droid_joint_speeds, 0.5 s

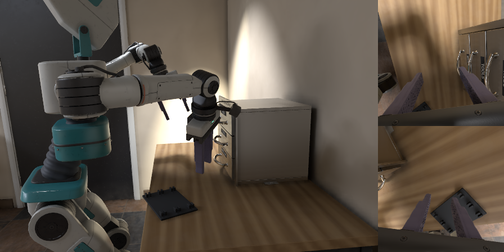R joints 106 88 -105 110 -73 79 67, 392 -371 140, 9 32 -94, -70 -65 -29, 45. L joints 117 16 -95 111 -85 80 -9, 416 -14 246, 34 -9 -94, 91 -23 35, 80. Torso joints 292. Base. Camera 110 -1110 417, 30 93 -20, 95 -31 -4

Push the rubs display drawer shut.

done
